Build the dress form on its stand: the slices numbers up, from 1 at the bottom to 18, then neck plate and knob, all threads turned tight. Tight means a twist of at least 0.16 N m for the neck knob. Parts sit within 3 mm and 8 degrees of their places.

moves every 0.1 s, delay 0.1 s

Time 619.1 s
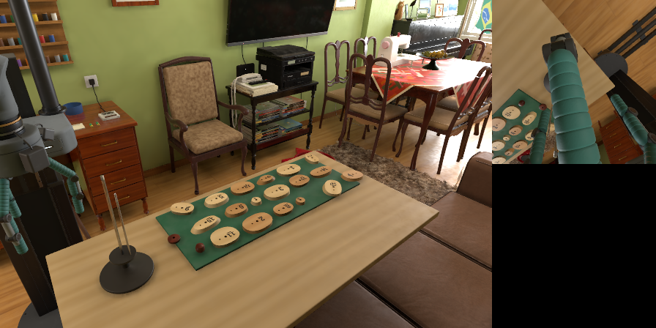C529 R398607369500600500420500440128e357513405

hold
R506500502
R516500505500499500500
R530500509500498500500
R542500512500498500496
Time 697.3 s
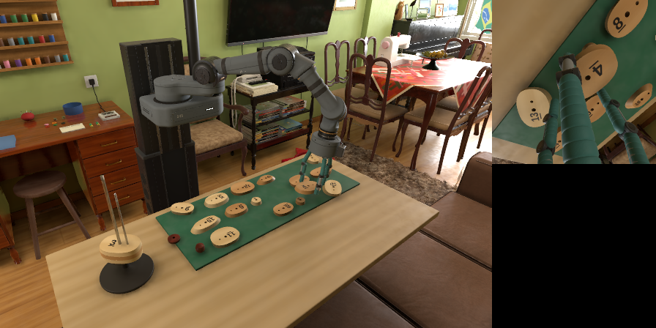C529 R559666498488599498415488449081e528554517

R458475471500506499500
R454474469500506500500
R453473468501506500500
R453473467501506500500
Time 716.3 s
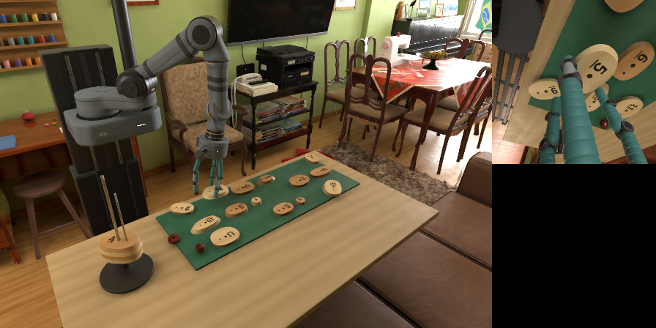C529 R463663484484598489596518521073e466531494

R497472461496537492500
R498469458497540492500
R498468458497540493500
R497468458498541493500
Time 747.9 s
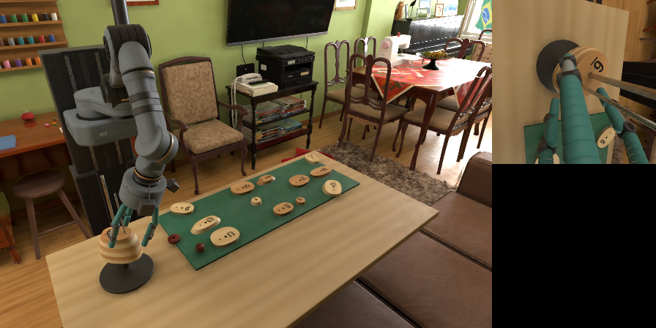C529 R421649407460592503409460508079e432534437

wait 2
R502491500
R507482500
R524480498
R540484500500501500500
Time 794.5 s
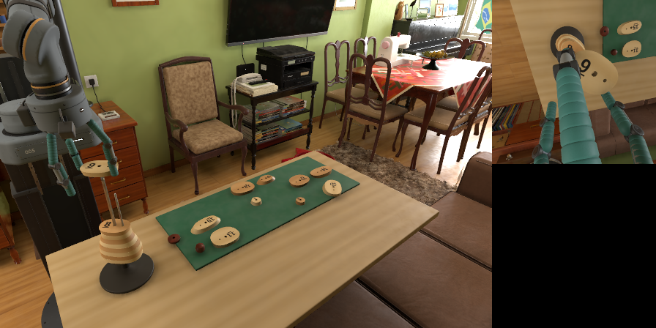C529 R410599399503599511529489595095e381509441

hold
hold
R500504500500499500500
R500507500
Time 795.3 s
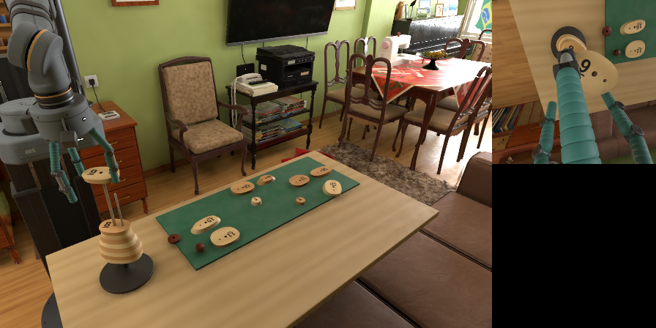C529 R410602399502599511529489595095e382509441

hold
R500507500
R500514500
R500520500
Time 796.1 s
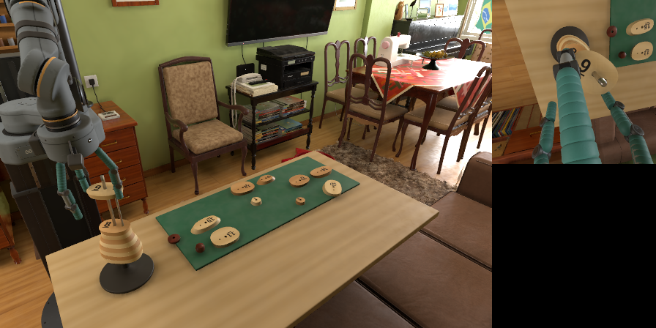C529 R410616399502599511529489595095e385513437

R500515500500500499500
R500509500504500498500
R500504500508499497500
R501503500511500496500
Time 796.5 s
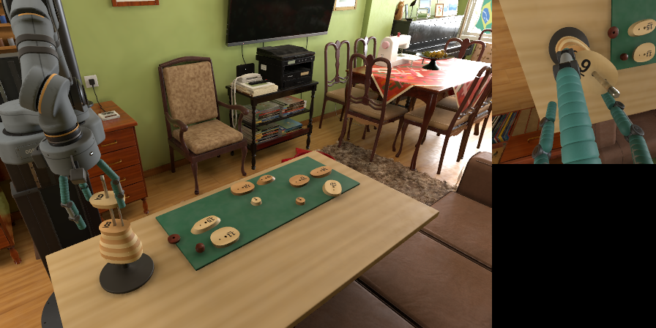C529 R410620399504598517528482594095e385515431

R501503501510500496500
R500502501506500497500
R500501501501500499500
R500499500494500502500
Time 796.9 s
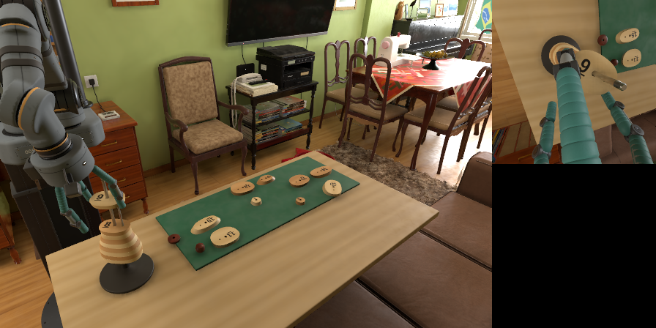C529 R410621400508596527528472592095e384518425

R500498500490500504500
R500498500492500503500
hold
hold
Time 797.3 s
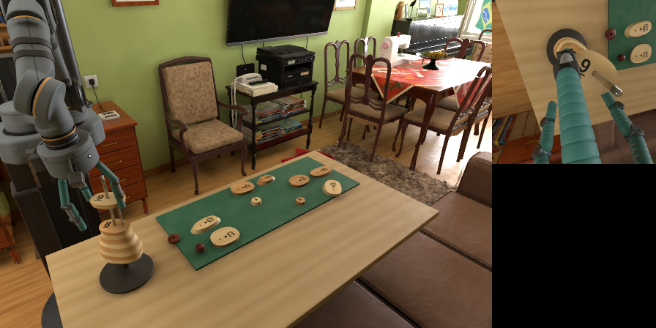C529 R410621399505599516529483594095e385515432

hold
hold
R500507501
R500516500501500500500
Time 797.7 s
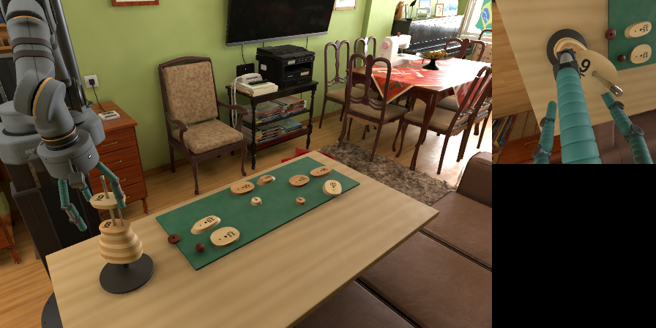C529 R410622399505599516529483594095e385516431

R500525500502500500500
R500530500502501500500
R499528500
R500523500
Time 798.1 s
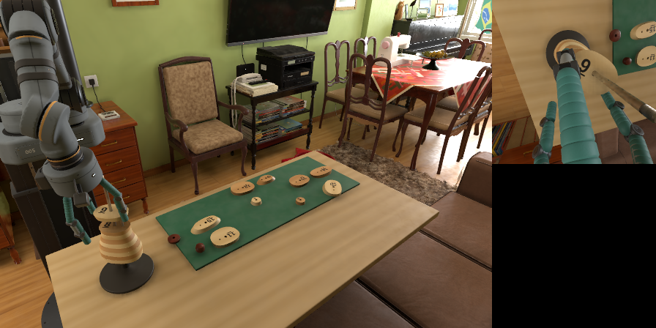C529 R410634399505598520530480593095e388522425

R500517500500500499500
R500511500500500499516
R500506500e501505502
R500503500
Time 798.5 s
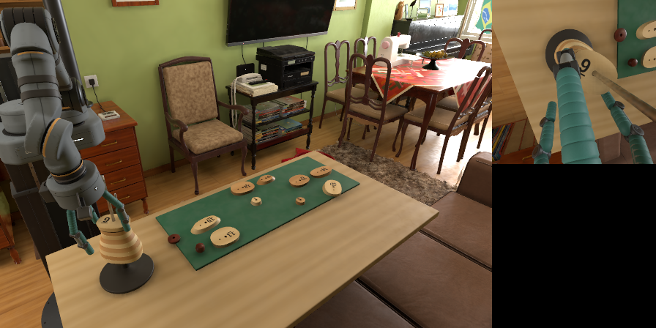C529 R410639399506598520530480593099e389525423

hold
hold
hold
hold
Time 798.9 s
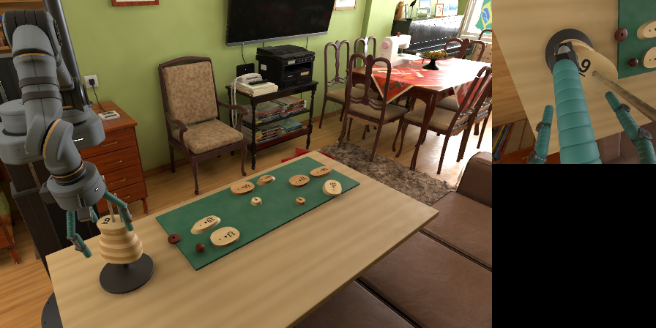C529 R410640399506598519530480593111e389525423

hold
hold
hold
R499491498
R497482492
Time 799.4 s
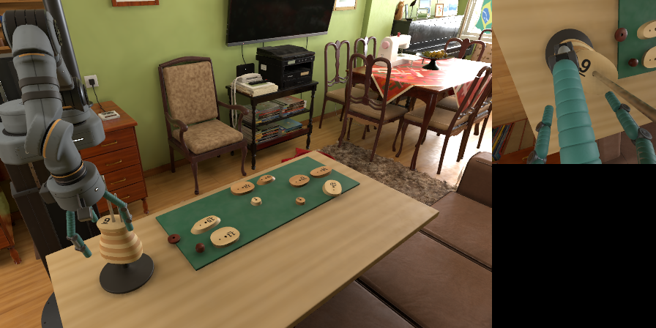C529 R410639399505598520530480593111e388524424

R491482475
R487487458
R495491449500496500500
R511492452498490499496
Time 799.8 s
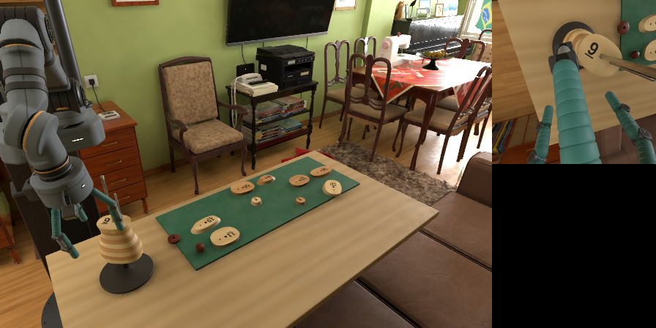C529 R407632386505598519529480594111e385526415

R535494473497484498500
R555498497496480497493
R562500516495478497500
R559500528495477497497
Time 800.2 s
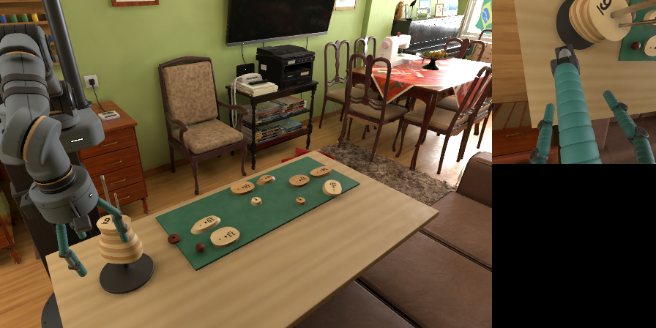C529 R424630378503599517504483598104e396532413

R551500539495477497500
R542500548495477497500
R530501556496477497500
R520505559496478498495
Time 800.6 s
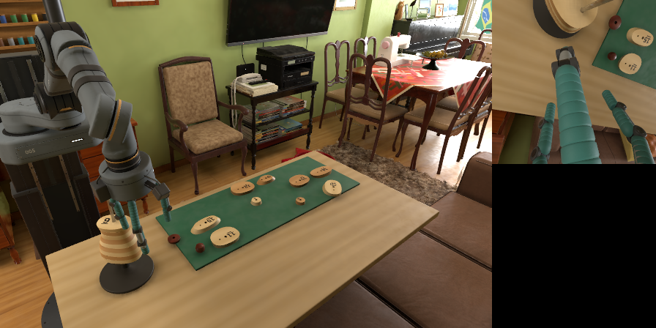C529 R444630398502599511468490594101e406528430

R513515557496478499500
R510526555497477499495
R507537550497477499500
R505543546497478500500
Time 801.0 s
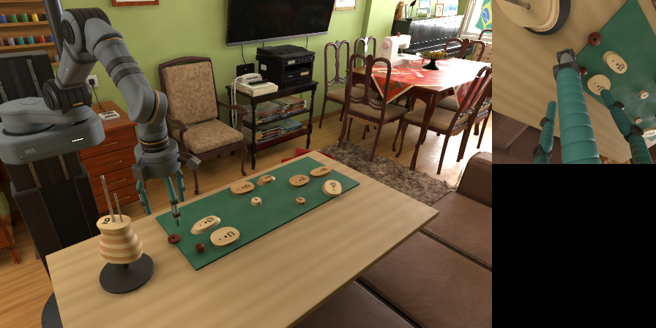C529 R448639423502600506438496578092e412527446

R504545544497478500500
R504545543497479500496
R503542539497481500500
R503537533498484500500
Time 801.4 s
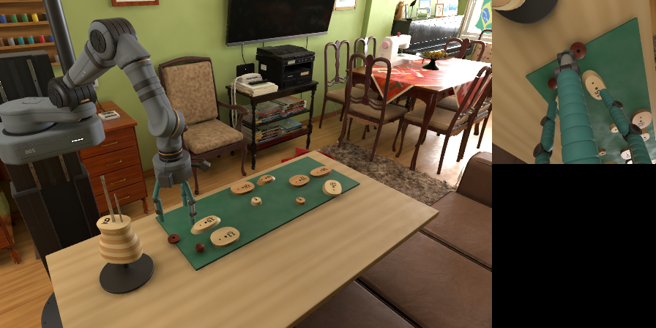C529 R449659442500600502416499554088e423536456

R502528520499490500500
R501520509499495500500
R501510502
hold
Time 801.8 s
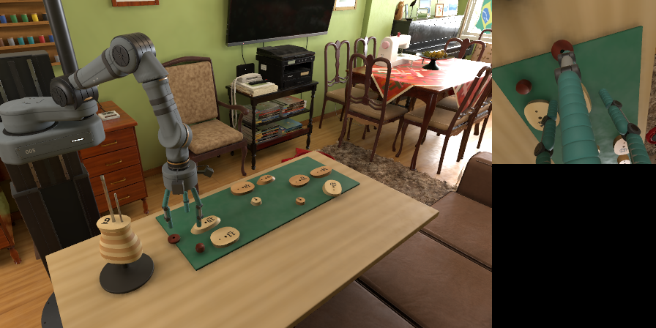C529 R449670450499600500409500542088e427543460

hold
hold
hold
B500504500
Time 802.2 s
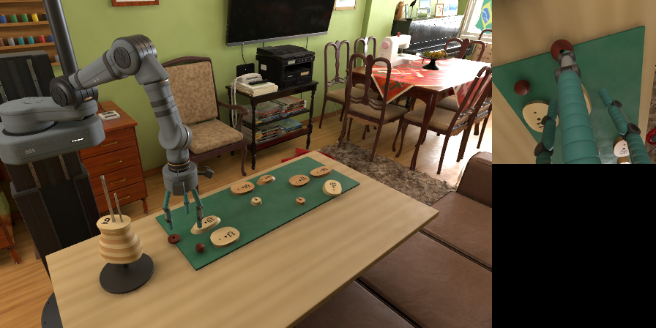C529 R450670450500600500409500542088e427542459

B500511500
B500520500
B499528500
R501501501 B499536500
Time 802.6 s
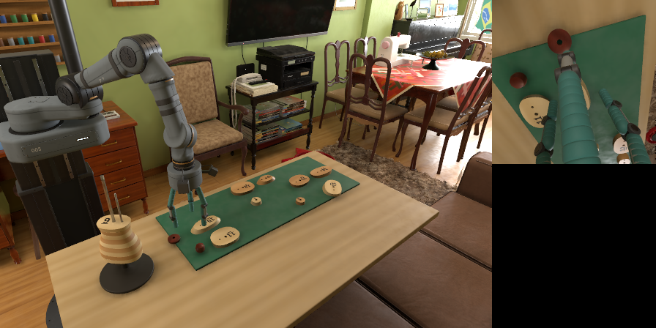C529 R456670454500600500409500542088e433542464

B500543500
B500549499
B500555499
B500560500
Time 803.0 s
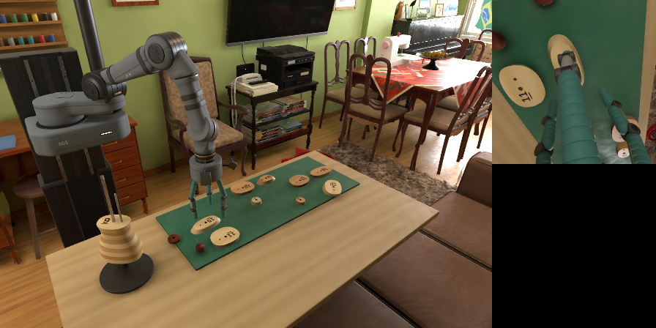C529 R472670467500600500409500542088e450542477

B499564500
B499566500
B500568499
B500569499
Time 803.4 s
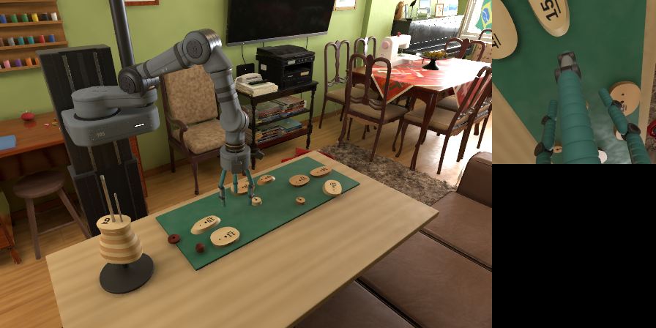C529 R496670484500600500409500542088e474542494

B499569500
B499569500
B500567500
B500564499
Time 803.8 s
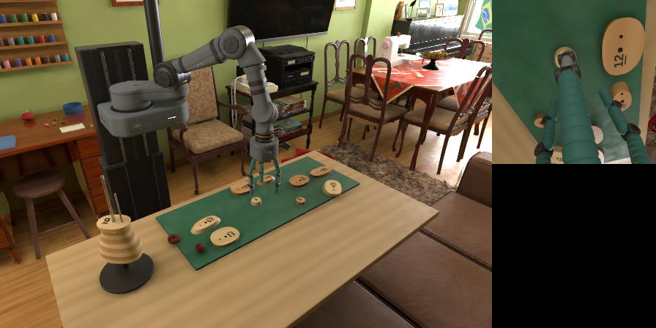C529 R520670503500600499409500542088e498542512

B499559499
B499554500
B500549500
B500543500
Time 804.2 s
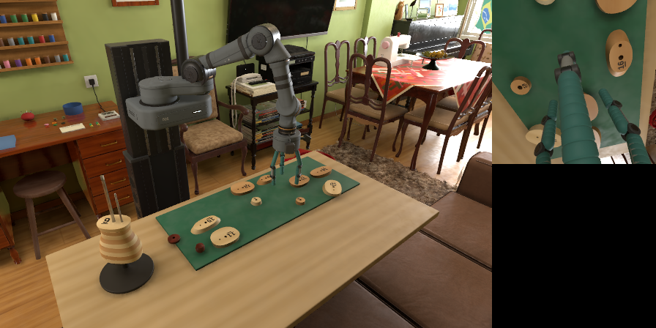C529 R540670517500600499409500543088e517542527

B499536500
B499529500
B500521500
B500512500
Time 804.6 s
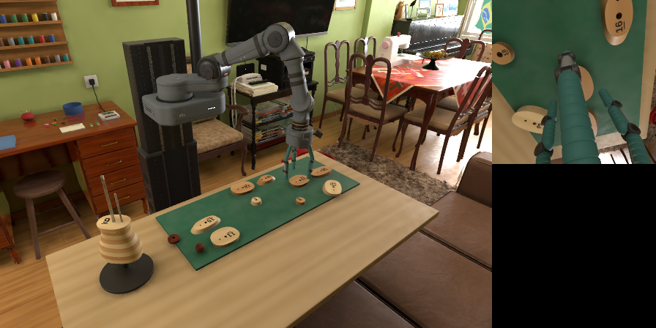C529 R550670525500600499409500543088e528542535

hold
hold
hold
hold
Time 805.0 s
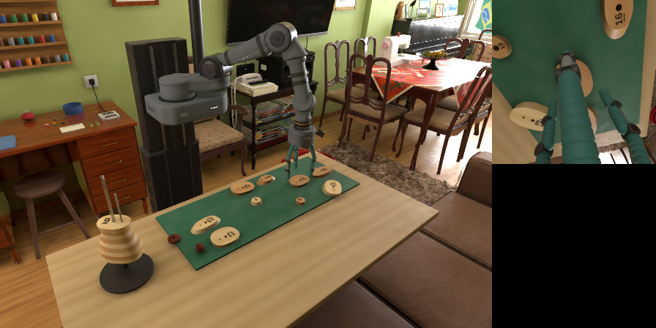C529 R550670525500600500409500543088e529542535

hold
R502507501
R502514502500499500500
R502517502
